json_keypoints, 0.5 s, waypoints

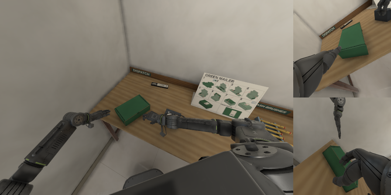R 438 -119 118, 32 19 -93, 63 69 35, 42, tips 13 11 105, 20 64 105, 5 67 105, -8 34 56, -18 32 50. L 517 179 113, -11 -10 -99, -82 58 3, 25, tips 47 -87 63, 23 -121 81, 4 -129 86, -15 -121 83, -34 -104 71. Base. Head -16 49. Camera 128 -22 731, 63 -18 -75, -28 -96 0
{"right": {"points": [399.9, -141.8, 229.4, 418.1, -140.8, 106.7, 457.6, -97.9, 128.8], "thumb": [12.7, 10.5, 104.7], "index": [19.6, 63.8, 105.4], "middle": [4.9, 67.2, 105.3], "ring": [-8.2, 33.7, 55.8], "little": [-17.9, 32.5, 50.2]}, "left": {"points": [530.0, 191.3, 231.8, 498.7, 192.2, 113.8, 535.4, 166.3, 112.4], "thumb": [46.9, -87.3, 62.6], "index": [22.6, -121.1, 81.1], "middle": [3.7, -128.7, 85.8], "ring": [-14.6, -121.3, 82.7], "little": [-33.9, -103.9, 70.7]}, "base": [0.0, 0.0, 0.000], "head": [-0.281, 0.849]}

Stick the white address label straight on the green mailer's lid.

{"right": {"points": [358.6, -139.4, 219.4, 407.2, -142.0, 107.1, 443.4, -122.4, 132.8], "thumb": [12.7, 17.6, 104.2], "index": [19.6, 60.2, 104.9], "middle": [4.9, 61.2, 104.7], "ring": [-8.2, 33.7, 54.7], "little": [-17.9, 33.5, 49.8]}, "left": {"points": [544.5, 102.1, 243.1, 511.4, 123.1, 127.5, 549.1, 99.5, 121.2], "thumb": [47.7, -87.3, 62.6], "index": [22.7, -120.7, 82.0], "middle": [3.7, -128.5, 86.1], "ring": [-14.7, -122.8, 80.3], "little": [-33.9, -103.3, 71.0]}, "base": [0.1, -0.1, 0.000], "head": [-0.284, 0.849]}
